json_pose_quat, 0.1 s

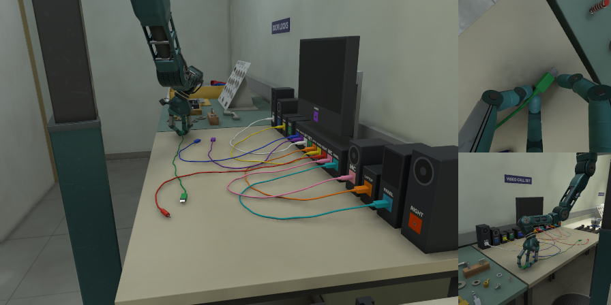R 263 431 868, 10 23 -97, 99 11 13, 25, tips 0 -12 152, 39 23 154, -5 3 150. Base. Camera -78 -922 1210, 36 88 -30, 92 -39 -3
{"arm": {"position": [0.263, 0.431, 0.868], "rotation": [0.041, -0.656, -0.744, -0.120], "gripper": 0.025, "thumb": [0.000, -0.012, 0.152], "index": [0.039, 0.023, 0.154], "middle": [-0.005, 0.003, 0.150]}, "base": [0.000, 0.000, 0.000]}

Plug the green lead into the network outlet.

{"arm": {"position": [0.262, 0.430, 0.867], "rotation": [0.066, -0.647, -0.735, -0.193], "gripper": 0.028, "thumb": [0.000, -0.011, 0.152], "index": [0.041, 0.023, 0.152], "middle": [-0.008, 0.005, 0.153]}, "base": [0.000, 0.000, -0.001]}
